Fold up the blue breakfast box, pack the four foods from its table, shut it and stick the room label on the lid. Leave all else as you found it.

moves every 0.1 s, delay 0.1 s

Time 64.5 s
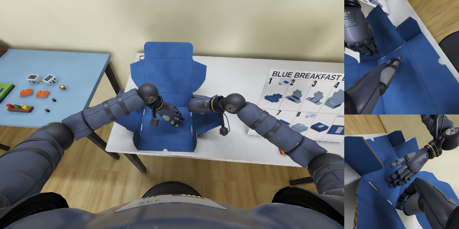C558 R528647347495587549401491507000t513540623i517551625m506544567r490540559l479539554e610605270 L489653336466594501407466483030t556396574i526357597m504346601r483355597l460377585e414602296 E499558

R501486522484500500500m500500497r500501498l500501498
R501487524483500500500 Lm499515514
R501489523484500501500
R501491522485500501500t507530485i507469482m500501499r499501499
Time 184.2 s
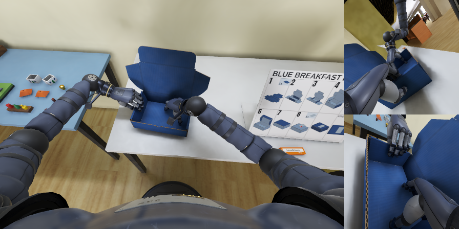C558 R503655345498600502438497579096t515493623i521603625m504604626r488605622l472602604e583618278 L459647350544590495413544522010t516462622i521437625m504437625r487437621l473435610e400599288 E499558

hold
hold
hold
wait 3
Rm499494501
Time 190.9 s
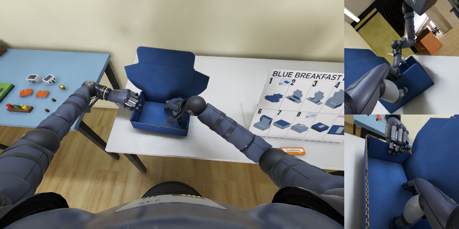C558 R503655346499600502438498578094t515494624i521603625m504603625r488605622l472602604e583618278 L459646350558581492421558520010t516463623i520438625m504438625r488438621l474431609e402600288 E499558

L502502499503497514500t499490497i500503499m500499500l500503499
L503504499503497516500t499494498i500503499
Rt503500500m500495501 L503506499503498516500t500496499i500502500m500502498r500503499
L503507500503499517500t500498500l500502500
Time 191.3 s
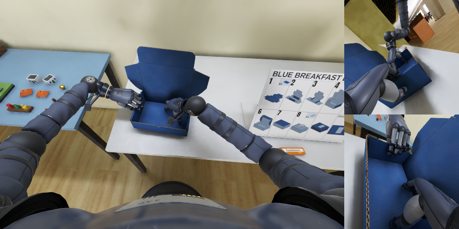C558 R503655346499600502438498578094t515494624i521603625m503604625r488605622l472602604e583618279 L459647350537593498409536519009t515461622i520438625m504437625r488437621l473433608e397597286 E499558

Rt503499500m500495501 L504509500502499518500t500499500
L504509500503498517500t501497499i500504499l499499501
Rm500496501 L503508499503499515500
L502505500501499509500t501496499i500503499
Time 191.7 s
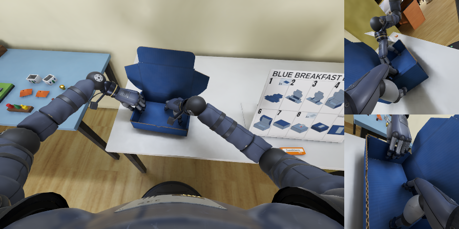C558 R503655346499600502438498578095t516494624i521603625m504603625r488605622l472602604e583618279 L459651350512599504402511519010t515463623i520438625m504438624r488438621l473434609e395594288 E499558

hold
L500502500500500501500t501496499m500501500r500501500l500501500
hold
Li500502500
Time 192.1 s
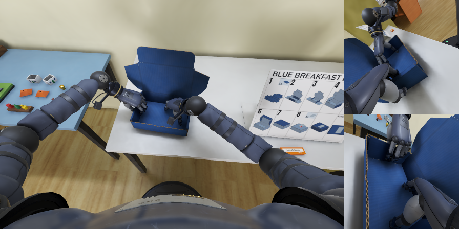C558 R503655346499600502438498579095t516494624i521603625m504604625r488605622l472602604e583618279 L460651350505600505402505518010t515463623i520439625m504438624r488439621l472434609e395594288 E499558

Rm500497501
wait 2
L499501501499500496500t502492498i500504499m500502500r500502499l500501500e499499500
L498501501499500494500t504480492i500511496m501505499r500503499
L498501501499500493500t506467483i500518493m501509497r501505498l500502500
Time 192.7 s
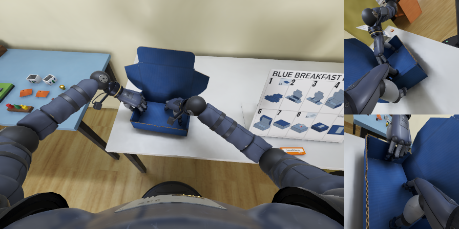C558 R503655346499600502438498579095t516494624i521603625m504604625r488605622l472602604e583618279 L459651350509600504402508518009t515462623i520439625m504438625r488438621l472434609e395594288 E499558

L499500501498501493500t506466482i499520492m501510496l500502500
Rm499498502 L500499501498501493500m500509496r501506498l500502500
L500498501499500493500i499519492m500510496r500505498l500502500
L500498501499500493500l500502500
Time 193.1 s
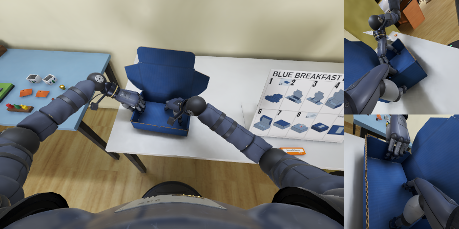C558 R504655346499600502438498579095t516493624i521603625m504603625r488605622l472602604e583618278 L459651350519598501404518519003t516458622i519441625m504440625r488439621l472437609e396596287 E499558

L500498501499500493500r500506498l501503499
Rm500499501 Lt505469482
L501497501
hold
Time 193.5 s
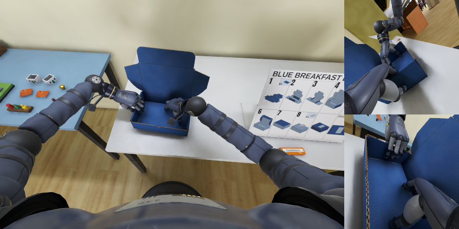C558 R504655346498600502438497579095t516493624i521603625m504603626r488605622l472602604e583618278 L459651349525597500405525520003t516458622i520441625m504440625r487439621l472437609e396597287 E499558

hold
Rm499500500
hold
Rm499501500
hold
hold
hold
hold
Rm499501501
hold
hold
Rm499502501
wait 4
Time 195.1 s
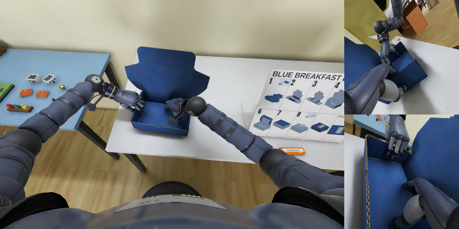C558 R504655346498600502438497579095t516493624i521603625m504604626r488605622l472602604e583618278 L459651349525597500405525520003t516458622i520441625m504440625r487439621l472437609e396596287 E499558

hold
Rm500503501
hold
Rm500503500 L501499501500499498500t505471485i500518493l500502500
Rm499503500 L501500501499499495500t504477489i500515494m500508496
L500502501499499491500t503481492i501512495m500506497r501505498
Rm499503500 L500504501498500490500t503483493i501510496
L500506501498500490500t503485494i500509497m501504498r501504498
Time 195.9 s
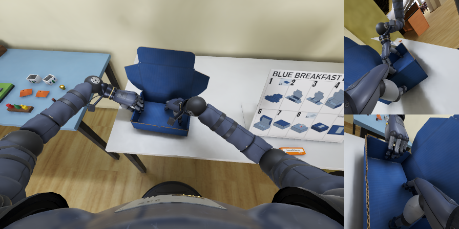C558 R504655346499600502438498579095t516494624i521603625m504604625r488605622l472602604e583618278 L459651350533594499407533519004t516460623i521441625m503440625r488439621l472436610e398598287 E499558

L500509500499499491500t502485495i499508498r500503499
Rt502499499 L499511500498499492500t502485495i499506498m500502499r500502499
L498513500498499492500t502485495m500501500r500501500
L498515500498499492500l501503499
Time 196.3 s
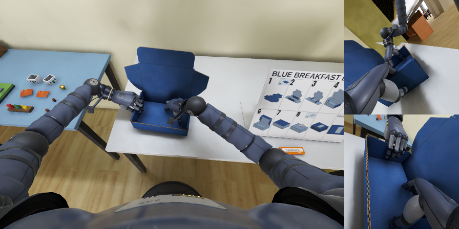C558 R503655346499600502438498579095t516494623i521603625m504606625r488605622l472602604e583618279 L459652350541591498411541520007t516463624i521440625m504441624r488440620l472435609e400600288 E499558

Rt504500501 L498515500t501483494i500509498m500503499r500500501l500503500
Rt503500501 Ll500502500
Rm500500501 Lm500502499r500501500
Rm500499500
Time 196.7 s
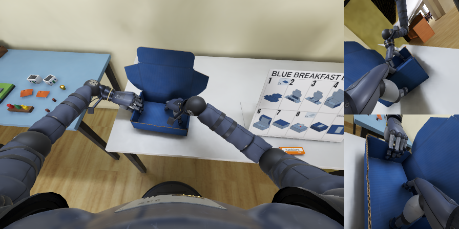C558 R503655346499600501438499579095t517495624i521603625m504606625r488605622l472602604e582618280 L459652351544590498412543519009t517464624i521438625m504442624r488440621l473433610e400600288 E499558

hold
Rt502499499
hold
Rm500498501
Rt502499500
hold
Rm500497501
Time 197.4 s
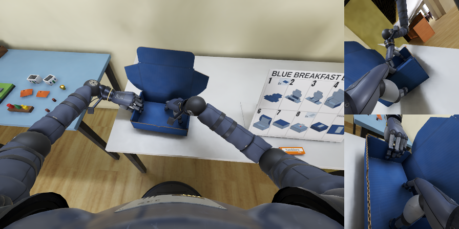C558 R503655346499600502438498579096t517494623i521603625m504605625r488605622l472602604e582618279 L459652351544590498412543519009t517464624i521438625m504442624r488440621l473433610e400600288 E499558

hold
hold
Rm500497501
hold
Rm500496501
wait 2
Rm500496501
L498515500
Rm500495501 L498516500
L497517500
L497518500
L497519500
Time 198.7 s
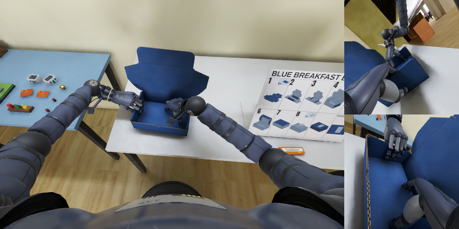C557 R503655346499600502438498579096t517494623i521603625m504605625r488605622l472602604e582618280 L459652351544590498412543520009t517464623i521438625m504442624r488440621l473433610e400600288 E499558

L497520500
Rm501494502 L497521500
hold
hold
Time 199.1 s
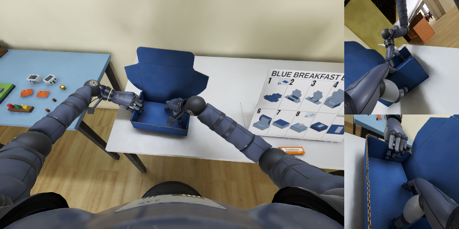C557 R503655346499600502438498579095t517494623i521603625m504605625r488605622l472602604e582618280 L459652351544590498412543520009t517464623i521438625m504442624r488440621l473433610e400601288 E499558

hold
Rm500494501
hold
Rm500494500
hold
Rm500494500
hold
Rt501499500
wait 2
Rm501496501
Rm501497501
hold
Rt501499500 Lt500485495i499510497m500501499l500502500
Rm500497501 L497518499t500488496i499509498
L497516499t500491498i500506499m500501500
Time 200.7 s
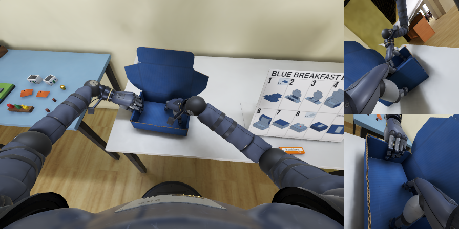C557 R503655346499600502438498579094t517494623i521603625m504603625r488605622l472602604e582618280 L459652351544590498412543520009t517464623i521438625m504442624r488440621l473432610e400601288 E499558

Rm500498502 L497514499t500497499i500502500m500501500l500501500
L497511499498499497500t500501500i500499500m500499500r500499500l500499500
Rm500499501 L496503499499499504500t500502500i500498500m500497500r500497500l500498500
L497494499500499512500t501503500i500498500m500496500r500495500l500497500e485488498
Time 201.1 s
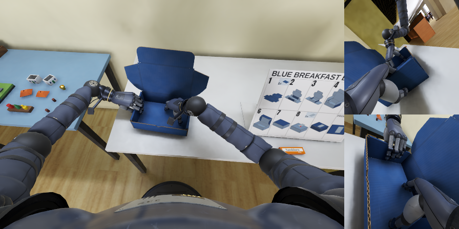C558 R503655346498600502438497579094t517493623i521603625m504602626r488605622l472602604e583618279 L459652350543590498412543519014t516466624i521435625m504441624r488440621l472430610e399600287 E499558

Rm500501501 L500489499502499517500t500505500i500496500m500493500r500493500l500496500
Rm500502501 L503488499503498518500t499506500m500493500l500498500
Rm500503501 L502493499502499512500i500499500l500501500
Rm500503500 Lt499503501m500498501r500498500
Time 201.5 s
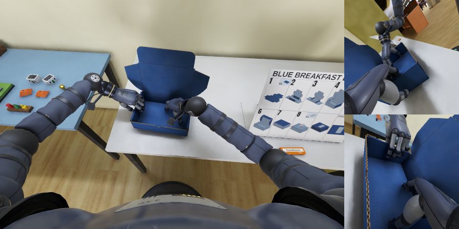C558 R503655346498600502438497579095t517493623i521603625m504602626r488605622l472602604e583618278 L459647349518598502403517518026t516472624i521431625m504432625r488432621l473427610e394594287 E499558

Rm500503500
Rm499504500 Lt499501500
Rt500501500
Rm499505500
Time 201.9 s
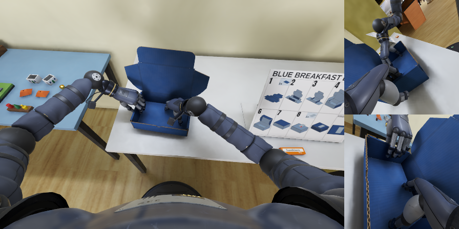C558 R504655345499600502438498579095t517493623i521603625m504602625r488605622l472602604e583618278 L459647349518598502403517519027t515474624i521432625m504432625r488431621l473429610e394594287 E499558

hold
Rm500505500
Rm500506500
hold
Rm500507500
hold
Rm499506500
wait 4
Rt500501500
Rm500503500 L501497501501499503500t500501500i500499500m500499500r500499500
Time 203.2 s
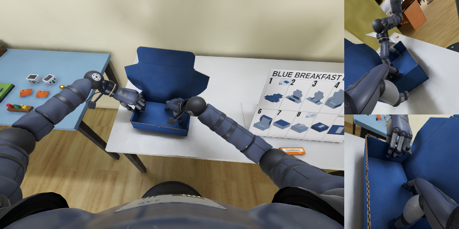C558 R504655345499600502438498579096t517493623i521603625m504607625r488605622l472602604e583618278 L459647349518598502403517518028t515474624i521432625m504432625r488431621l473429610e394594287 E499558

Rm500502500 L504485502502499512500
L503474502502500516500
Rm500501500 L492472505501500510500l500499500
Rt499501500 L484480506
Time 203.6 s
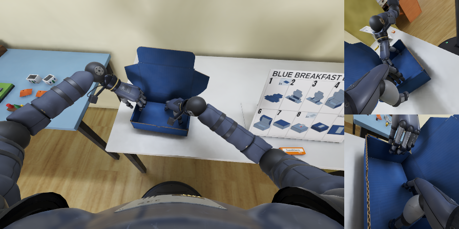C558 R503655345499600502438498579096t517493623i521603625m504607625r488605622l472602604e583618278 L457638350501600505402500518029t515475624i521431625m504431625r488430621l473429610e391588290 E499558

Rm500500501 L489496504500500500500
Rm500499501 L496510501
L499516501
L499520501
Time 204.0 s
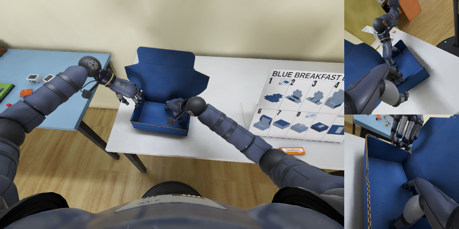C558 R503655346499600502439498579096t516493623i521603625m504607625r488605622l472602604e583618279 L455637352503600506402502518028t515475624i521432625m504431625r488430621l473428610e391587290 E499558

Rm501497501 L498520501499500502500
hold
Rm501496501 Li500496502
Rm501495501 Lm500497502
Li500495502m500496502
Rm501494501
Li500494503m500495503
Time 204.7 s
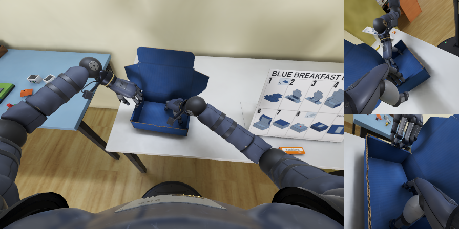C558 R503655346499600502439498579096t516493623i521603625m504607625r488605622l472602604e583618279 L456637352504600506402503518027t515475624i521433624m504433624r488430621l473428610e391587291 E499558

Rt499500501m501493501 Li500494503
Li500493503m500495503
Rm501493501 Lm500495502
Rt499500500 Li500493502
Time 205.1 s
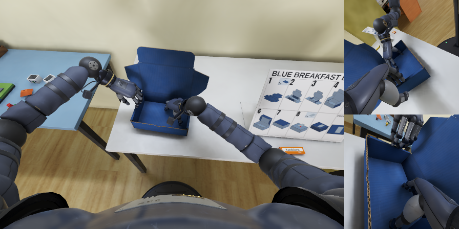C557 R503655346499600501439498579096t516494624i521603625m504605625r488605622l472602604e583618280 L456637352504600506402503518028t515475624i521432626m504431625r488430621l473428610e391587291 E499558

Rm501493501 Lm500495502
Li500493501
hold
Li500492501
Lm500495503
hold
hold
Rm500494501
hold
Li499492502
Lm500495504
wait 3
Rm500494502
hold
Li500492501
Lm499495504
hold
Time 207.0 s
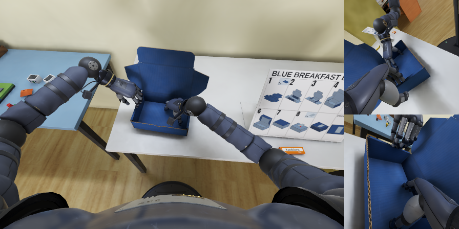C557 R503655346499600502439498579095t516494623i521603625m504604626r488605622l472602604e583618279 L455637352504600506402503518029t515475624i521431626m504431625r488430621l473428610e391587291 E499558

hold
Li500504499m499493505
Rm500494501 Li500507499m499491506
hold
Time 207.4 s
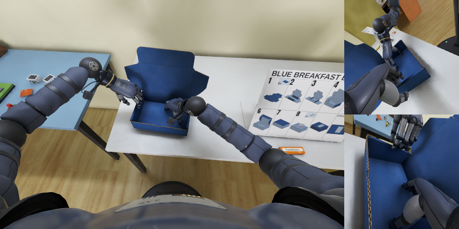C558 R503655346499600502438498579095t516494623i521603625m504604626r488605622l472602604e582618279 L456637352504600507402502518030t515475624i521426626m504433624r488430621l473428610e391588290 E499558

Lm499490506
Lm499489506
Li500501499
Rm500494500 Li501502499m499488506
Lm499487507
hold
Li500501500
Rm500496501 Lm499487507
L496514501
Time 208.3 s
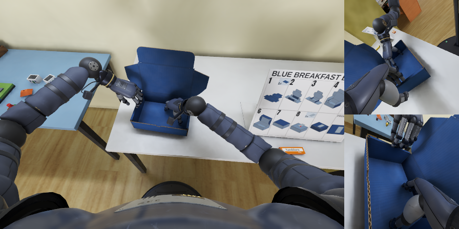C558 R503655346499600502438498579095t516494623i521603625m504603625r488605622l472602604e582618280 L456637352504600507402502518028t515475624i521431625m504433624r488430621l473428610e391588290 E499558

L496506501
R501503500 L495492500498497503500t500503500i499498500m500484505r500498500l500498500
R500496498498499499500m500497501 L494473497499493502500m500486503e486485495
R499481495499498499500t499499500m500498501 L491462493500485500500t500508500i500492500m500493498r500493500l500493500e477480486
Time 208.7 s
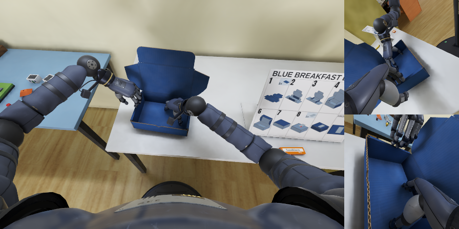C558 R504654345499600501438499579095t515493623i521603625m504602625r488605622l472602604e583618278 L454633350501600505401501515037t515477624i521430625m504419630r488429621l473427610e388584288 E499558

R497461492500498499500t500497501m500501501 L484468487500477499500m500502496
R500450490500498500500i501500500m500503500 L479478483500472499500t500506500i500493500m500504496r500494500l500494499
R508449490i501500500 L477483484500470498500t500508500i500492500m500499497r500492500l500494500
R523457489t500501501i500499500m500500499r500498500l500499500 L478484485499470498500t500508500i500493500m500496499r500492500l500493500
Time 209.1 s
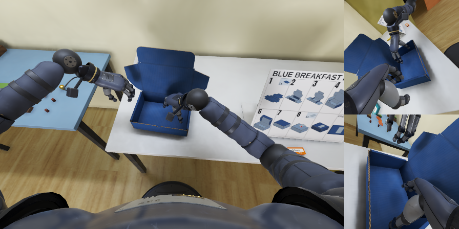C558 R504637341499600501436499577096t515490624i521603625m504603626r488605622l472602604e585614283 L446620345500600506402501479049t515484624i521422625m504420626r488421621l473419609e375576274 E499558

R539471488500500499500 L479484485499471499500t500510500i500491500m500492500r500490500l500491499
R550481488501499500500t500505501i500502499m500501499r500497500l500499500 L480484485500471499500t500506500i500495500m500495500r500495500l500495499
R554485490501499500500t500513502i500499500m500499500 L481484485500472498500t501510500i500490500m500491500r500491500l500493498
R555485493501499500500t500502501i500502499m500499500r500497500l499502499 L484487488500477499500t501505500i500495500m500495500r500495500l500497499
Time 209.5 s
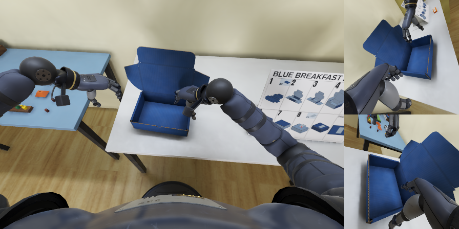C558 R524624336500600503436498577089t515496625i521597627m504603625r488601622l473597606e602608277 L435611338500600506425504434071t515496624i521410625m504410625r488410622l473408608e366566259 E499558

R554485497501500500500t500511502i500499500m500495500 L488493492500484499500t500507500i500493500m500493500r500493500l500494498
R553484501501500500500t500496499i500506498m500497500l499502499 L493496496500491499500
R553483503t500496498i500505498m500498500r500499500 L498499499499496500500
R552482504t500495498m500498500r500498500l500501500 L500500500
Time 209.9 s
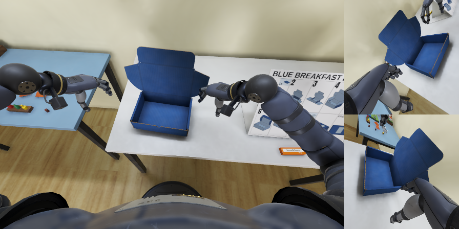C558 R545617335499600505435496576082t515500626i521595627m504599625r488599622l472597606e621595265 L432609335500600506437505423084t515503624i521403625m504404625r488403622l473403606e364561254 E499558

R550483505501500499500i500504498
R541486504i500504498
R528490503
R515494502t500504500i500507498m500499500
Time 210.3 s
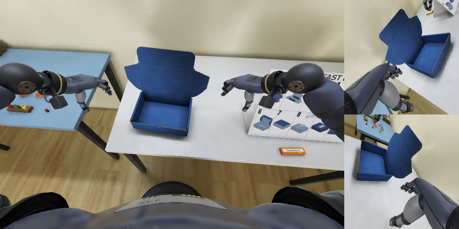C558 R565610337500600506435496576084t515497624i521595627m504597625r488598622l472598606e631582257 L432609335500600506437504423085t515503624i521403625m504403625r488403622l473403606e364561254 E499558

R506498501500500500500t500511501i500504499m500497500
Rt500499500i501503498m500500501
Rm500501500
hold
